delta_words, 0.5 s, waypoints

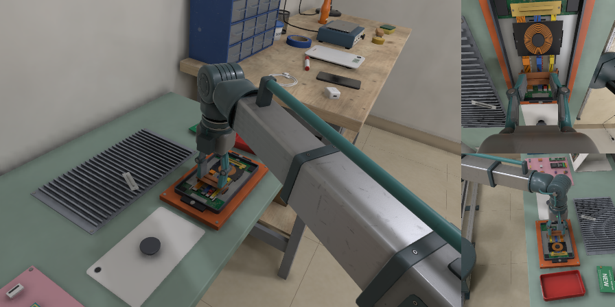R 6 468 555, 0 100 0, 86 0 -52, 43. Camera 509, 6 58 81, 99 -10 0

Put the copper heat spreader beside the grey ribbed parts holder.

R left 121 up 11 away 31 tipaway 0 close 9
